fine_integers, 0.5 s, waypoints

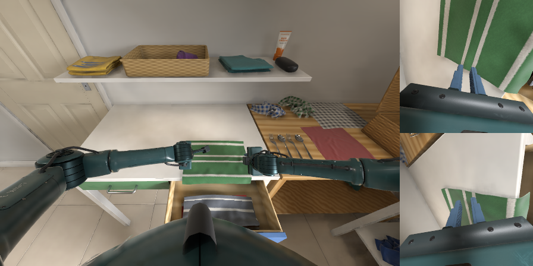R 520 -223 859, 67 0 -74, -74 -2 -67, 21. L 525 59 865, 56 1 -83, -83 -2 -56, 16. Base. Head 0 43. Camera 112 0 1404, 73 0 -68, 0 -100 0
52009,-22301,85900,-18104,17814,-6935,2114,52512,5883,86530,-19034,18623,-5725,1614,0,0,0,-3,7502

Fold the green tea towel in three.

45388,-22286,87117,-16645,16447,-8427,3016,49057,6888,91246,-19656,19287,-4852,2860,-1,6,0,22,7476
